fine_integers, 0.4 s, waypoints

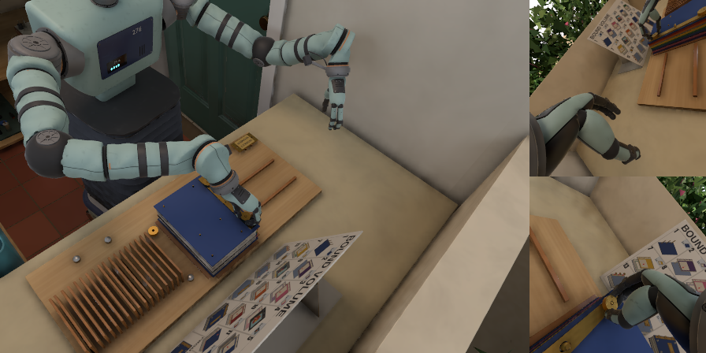R 663 -150 99, 0 0 -100, 99 14 0, 15, tips 12 25 104, 20 55 105, 6 50 104. L 667 227 168, 0 0 -100, -73 68 0, 60, tips 13 -3 104, 18 -76 105, 4 -76 105. Base. Camera 913 -549 858, -30 55 -78, 81 58 10
66349,-14960,9877,20531,23749,-72,1488,1156,2512,10379,1979,5482,10483,567,5039,10399,66720,22663,16799,-12498,28812,-7,5999,1302,-317,10416,1778,-7565,10526,355,-7586,10540,0,0,0

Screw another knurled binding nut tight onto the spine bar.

66311,-14680,9912,21677,22679,-47,95,2395,5026,9379,1748,4113,9990,495,4261,10038,66729,22725,16774,-12548,28774,26,5958,1317,-382,10422,1773,-7594,10519,355,-7596,10542,10,11,-2
